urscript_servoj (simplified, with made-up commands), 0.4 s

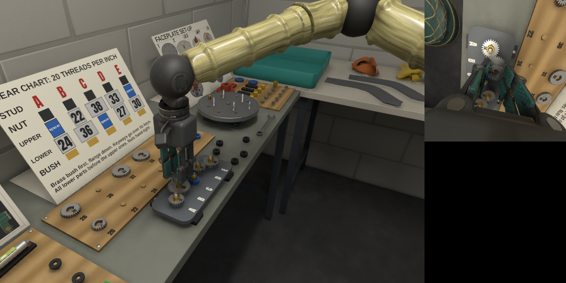R joints 106 25 72 97 -77 -78 -28, 752 11 80, 0 0 -100, 100 10 0, 29. Torso joints 565. Camera 356 402 509, 51 -67 -53, -79 -61 1
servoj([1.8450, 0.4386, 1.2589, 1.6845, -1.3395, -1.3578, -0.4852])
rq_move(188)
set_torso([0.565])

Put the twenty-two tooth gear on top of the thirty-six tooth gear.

servoj([1.8319, 0.4377, 1.2398, 1.6875, -1.3534, -1.3333, -0.4916])
rq_move(254)
